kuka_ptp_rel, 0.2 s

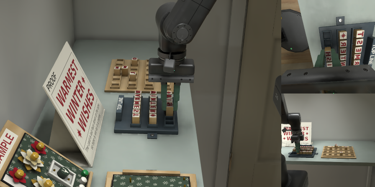R joints -11 44 106 0 29 -80, 463 10 48, 0 0 -100, 100 0 0, 17. Torso joints 485. Base. Camera 501 1077 597, 3 -90 -44, -100 -4 1

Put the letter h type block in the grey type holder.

PTP_REL {A1 0.06, A2 0.97, A3 -0.10, A4 0.02, A5 -0.87, A6 -0.07}
GRIP(10.0)
